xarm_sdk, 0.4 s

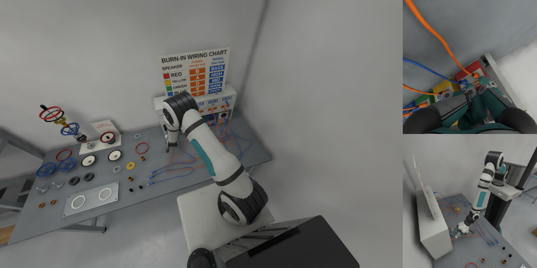R 685 172 55, 69 -1 -72, 72 -1 69, 47, tips 0 38 62, -16 11 75, 16 23 147, -17 23 147, 12 1 76. Base. Camera 14 164 918, 57 -20 -80, -33 -94 0
arm.set_servo_cartesian([685.5, 171.5, 54.6, 136.1, 0.1, 89.0])
arm.set_gripper_position(254)
arm.move_thumb(0.0, 38.1, 61.6)
arm.move_index(-16.5, 11.4, 74.5)
arm.move_middle(16.4, 23.1, 146.9)
arm.move_ring(-17.1, 22.7, 146.5)
arm.move_little(11.8, 1.0, 75.6)
base.move(0.0, 0.0, 0.0)

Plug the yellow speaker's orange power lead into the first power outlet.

arm.set_servo_cartesian([632.1, 150.4, 84.9, 136.8, -1.0, 81.4])
arm.set_gripper_position(244)
arm.move_thumb(0.0, 35.4, 85.7)
arm.move_index(5.9, -2.1, 23.6)
arm.move_middle(16.4, 23.3, 146.8)
arm.move_ring(-17.0, 22.7, 146.5)
arm.move_little(-4.7, 4.8, 19.5)
base.move(-0.1, 0.0, 0.0)
